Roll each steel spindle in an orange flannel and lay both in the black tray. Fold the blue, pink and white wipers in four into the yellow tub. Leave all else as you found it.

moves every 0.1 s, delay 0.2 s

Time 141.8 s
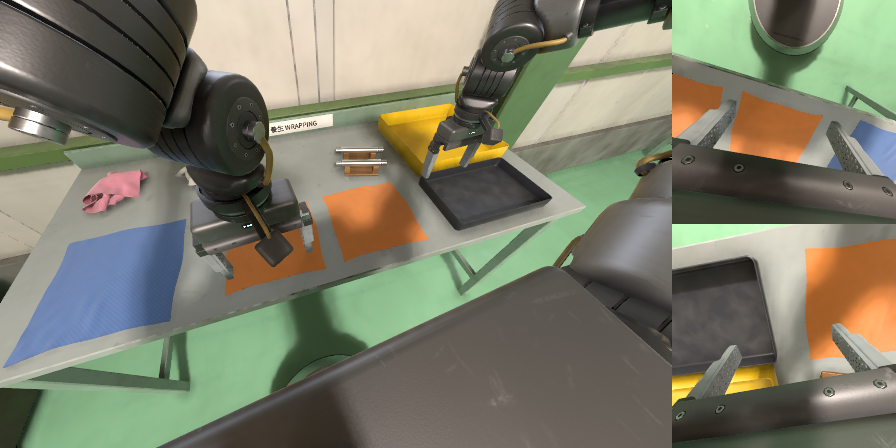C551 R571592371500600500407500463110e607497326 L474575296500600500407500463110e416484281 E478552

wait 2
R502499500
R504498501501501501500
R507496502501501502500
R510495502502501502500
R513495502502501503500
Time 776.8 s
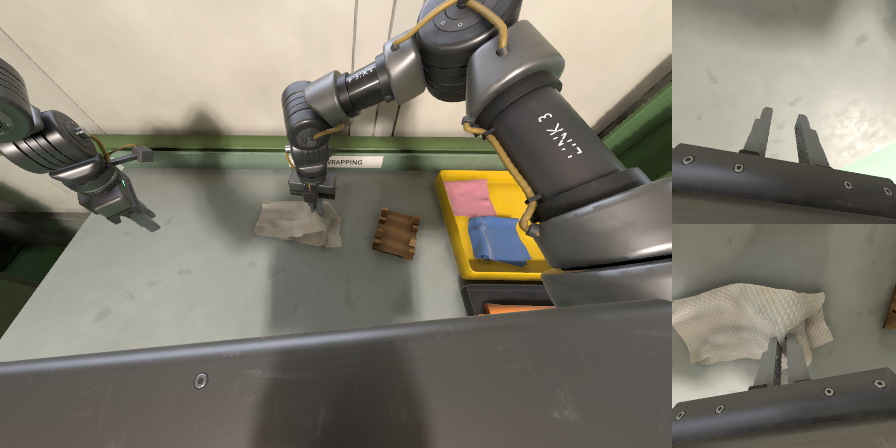C558 R487629346500600500599500485009e539527336 L395607322500600500561500421029e356519280 E495558

R510516498e503507502
R509516498e503507502
R508516499
R508516499500500499500
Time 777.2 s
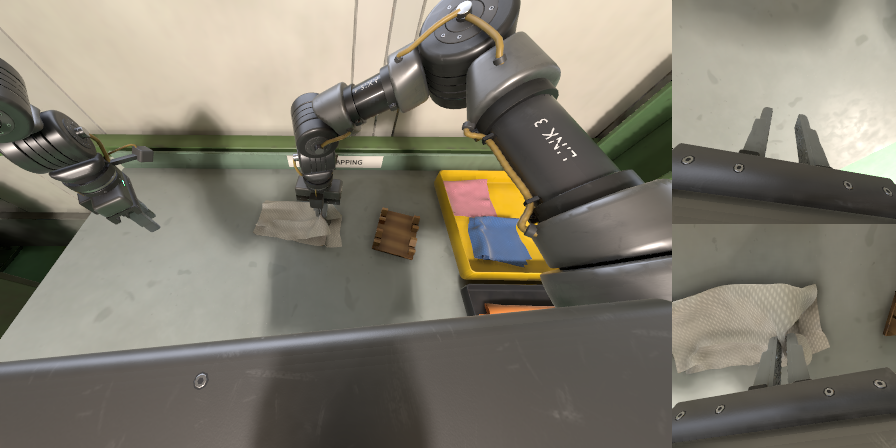C558 R490634346500600500599500485009e541530337 L395607322500600500561500421029e356519280 E495558

R507517499
R506516499
R504515499
R503514500
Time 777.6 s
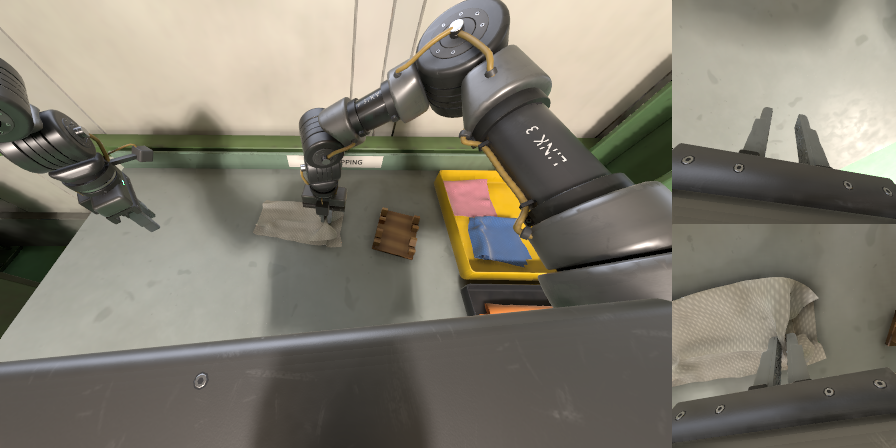C558 R493641345501600500599499485009e542534338 L395607322500600500561500421029e356519280 E495558

R502512500
R501508500
R500504500
hold
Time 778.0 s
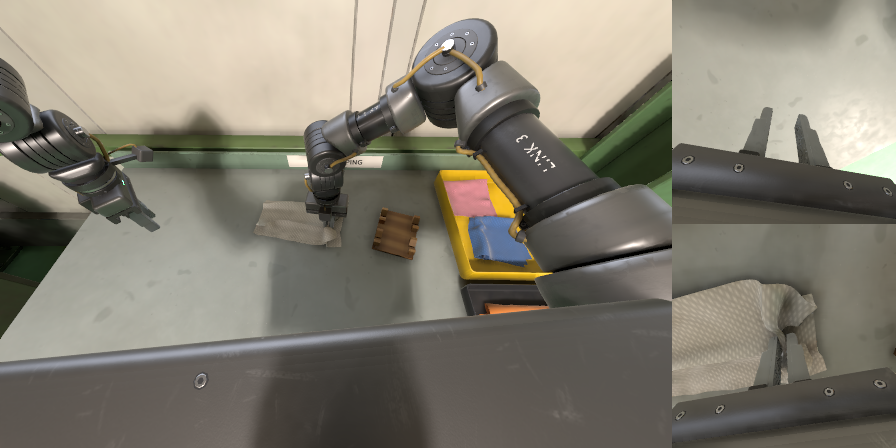C558 R494647345501600500599499485009e542539339 L395607322500600500561500421029e356519280 E495558

hold
hold
R499501499500500501510
R498502499500500501505
hold
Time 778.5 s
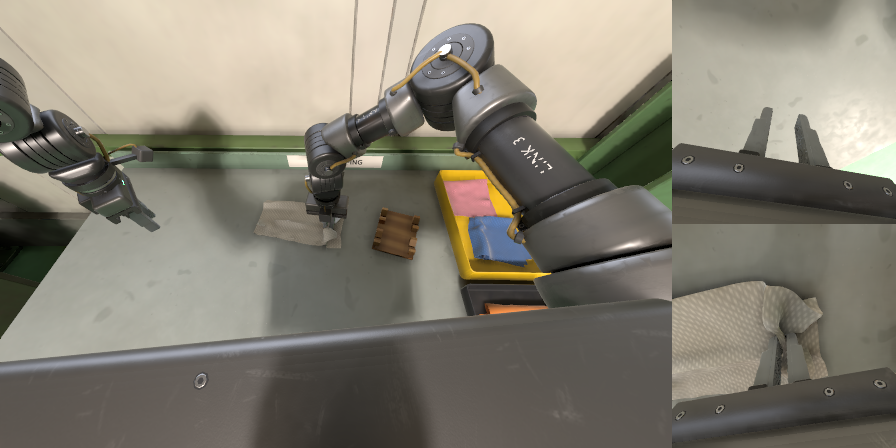C558 R494648345501600500599499485009e542540339 L395607322500600500561500421029e356519280 E495558

R499501500
R498501500500500500506
R497501500
hold
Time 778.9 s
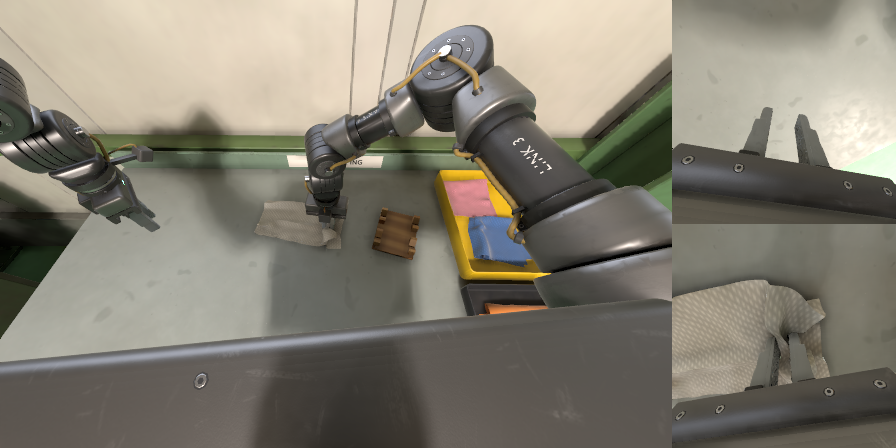C558 R494648345500600500599500485014e542540339 L395607322500600500561500421029e356519280 E495558

R499501500500500500512
R498501501
R497501501
hold
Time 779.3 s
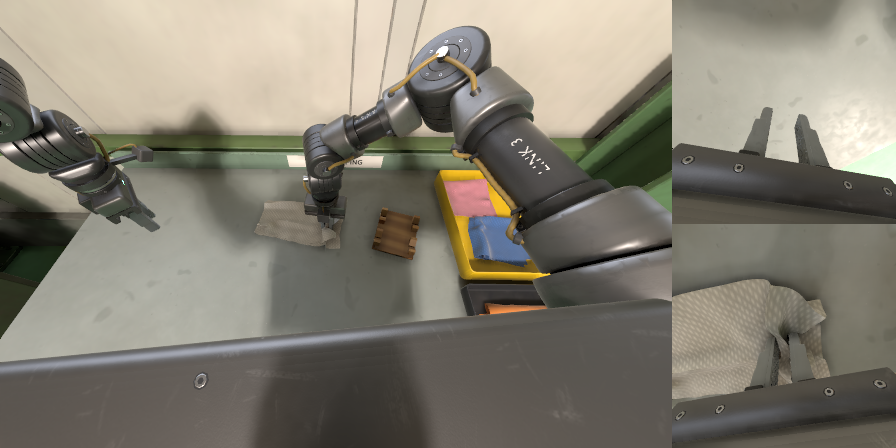C558 R493648345500600500599500485014e541540339 L395607322500600500561500421029e356519280 E495558

R499501500500500500506
R499501500
R498501500
hold
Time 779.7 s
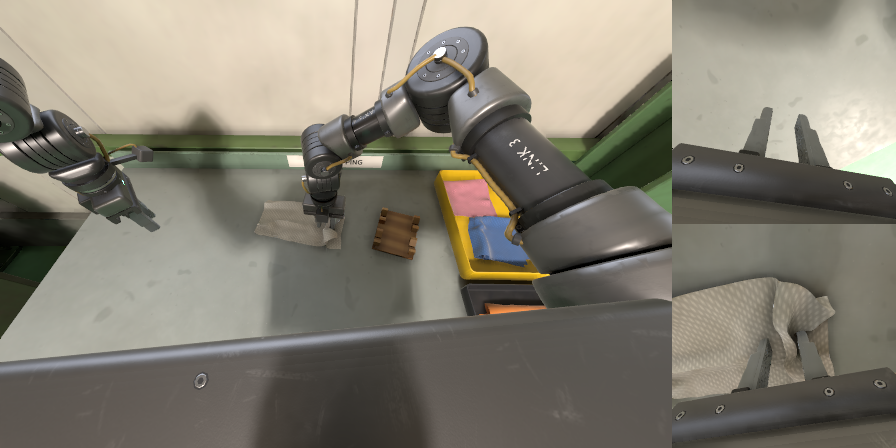C558 R492648345500600500599500485032e540541338 L395607322500600500561500421029e356519280 E495558

R498501500500500501506
R498501501
R498501501
hold
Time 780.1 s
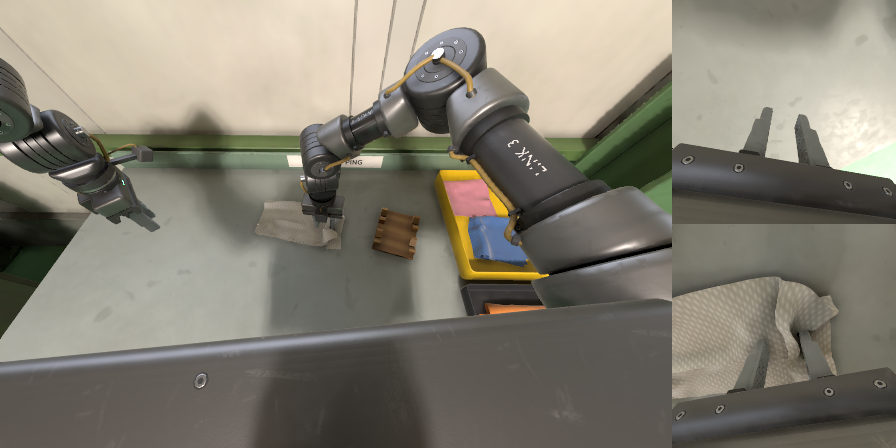C558 R491648345500600500599500485038e540541338 L395607322500600500561500421029e356519280 E495558

R499501500500500500506
R498501500
R498501500
R498501500
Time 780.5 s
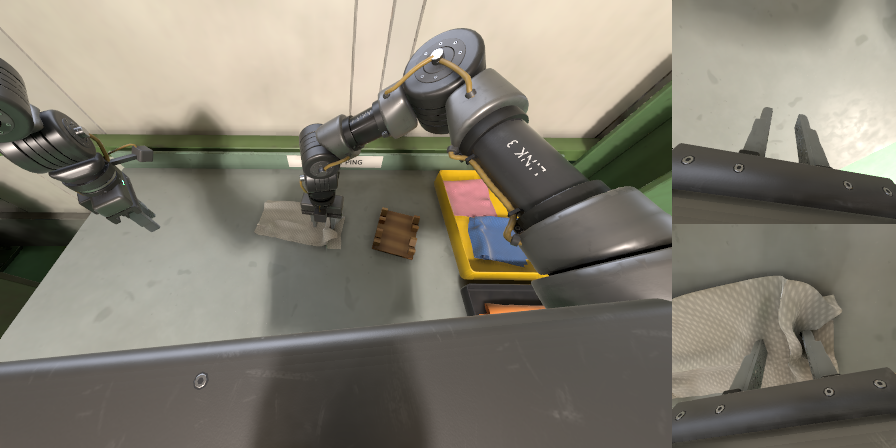C558 R491648346500600500599500485044e539541338 L395607322500600500561500421029e356519280 E495558

R499501501500500500506
R498501501
R497501500
hold
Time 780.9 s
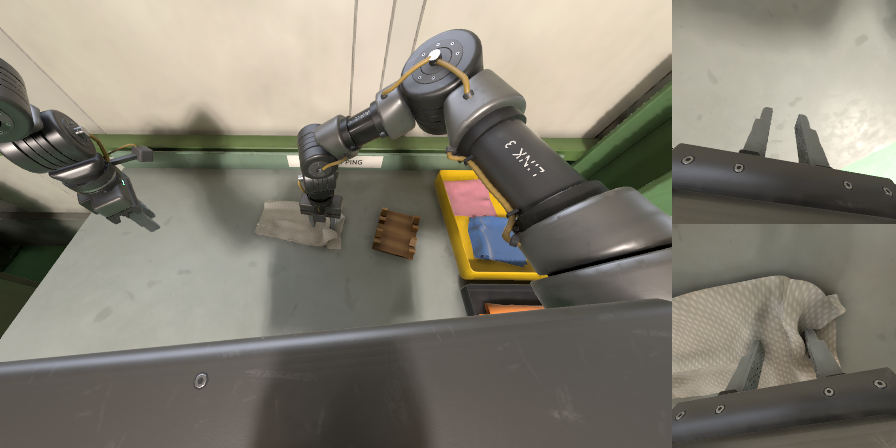C558 R490648346500600500599500485050e539541338 L395607322500600500561500421029e356519280 E495558

R499501500500500501506
R498501501
R498501501
R498501500
